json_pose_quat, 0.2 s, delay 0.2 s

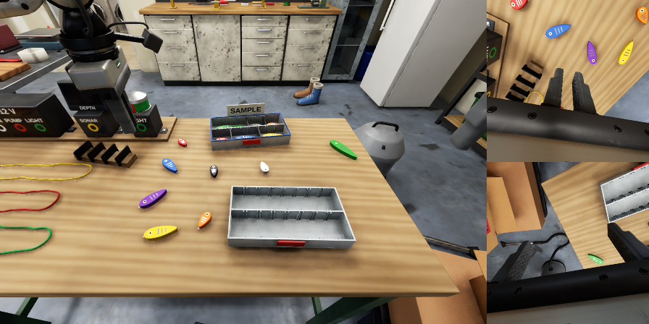R 321 -279 1088, 0 0 -100, 8 100 0, 110. L 424 264 1006, 0 0 -100, -94 -33 0, 15. Base. Head 6 45. Camera 121 9 1225, 71 8 -70, 11 -99 0
{"right": {"position": [0.321, -0.279, 1.088], "rotation": [0.002, 0.038, 0.999, 0.002], "gripper": 0.110}, "left": {"position": [0.424, 0.264, 1.006], "rotation": [0.001, 0.816, -0.578, 0.000], "gripper": 0.015}, "base": [0.000, 0.000, 0.000], "head": [0.107, 0.779]}

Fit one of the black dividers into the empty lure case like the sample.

{"right": {"rotation": [0.002, 0.038, 0.999, 0.001]}, "left": {"position": [0.464, 0.328, 0.975], "rotation": [0.000, 0.974, -0.226, 0.002]}, "head": [0.105, 0.778]}
